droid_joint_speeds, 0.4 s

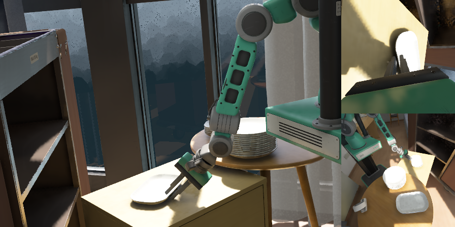R joints -57 34 63 71 11 -31 106, 401 412 574, 52 48 -71, 52 48 71, 13. Torso joints 448. Camera -928 927 1234, 89 -36 -26, -40 -91 -10

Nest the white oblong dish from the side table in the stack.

[0.00, 0.00, 0.00, 0.00, 0.00, 0.00, 0.00, 1.00, 0.000]
